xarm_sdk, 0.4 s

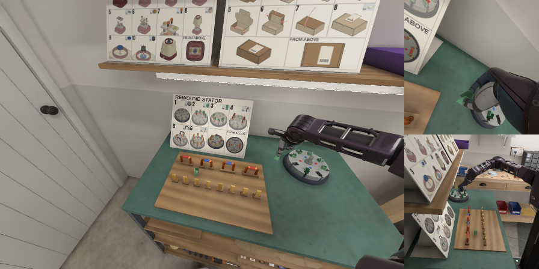R 496 -400 983, -11 8 -99, 79 -60 -13, 5, tips 12 27 104, 13 52 106, 6 36 58, -8 34 52, -18 34 47. Base. Head -7 39. Camera 135 -15 1419, 77 -10 -63, -13 -99 0
arm.set_servo_cartesian([496.0, -400.0, 983.4, -172.5, 0.2, 52.7])
arm.set_gripper_position(55)
arm.move_thumb(12.3, 26.6, 104.4)
arm.move_index(12.7, 52.5, 105.7)
arm.move_middle(5.8, 36.4, 58.3)
arm.move_ring(-8.4, 34.3, 52.0)
arm.move_little(-17.9, 33.6, 46.9)
base.move(0.0, 0.0, 0.0)
head.move(-7.3, 39.3)

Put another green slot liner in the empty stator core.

arm.set_servo_cartesian([492.7, -447.4, 988.2, -168.5, 0.1, 70.4])
arm.set_gripper_position(0)
arm.move_thumb(13.2, 33.2, 102.7)
arm.move_index(13.8, 47.1, 104.5)
arm.move_middle(5.8, 36.4, 56.9)
arm.move_ring(-8.4, 35.3, 50.0)
arm.move_little(-17.9, 33.6, 44.9)
base.move(-0.1, -0.1, 0.0)
head.move(-7.1, 39.5)
